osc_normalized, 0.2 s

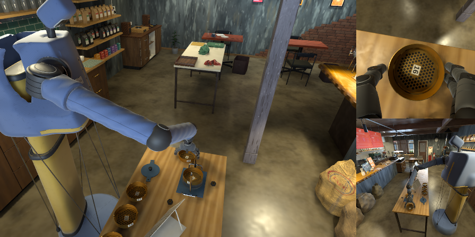R 781 53 32, 6 38 -92, 98 -18 -1, 144, tips 0 -84 177, 15 82 178, -15 82 179. Base. Camera 585 -1206 1146, 8 84 -53, 100 -8 3

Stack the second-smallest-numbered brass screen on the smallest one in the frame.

[-0.001, -0.006, -0.005, 0.000, 0.000, 0.000, -0.89, 0.000, 0.000, 0.000, 0.000, 0.000, 0.000, 0.000, 0.000, 0.000, 0.000, 0.000, 0.000]
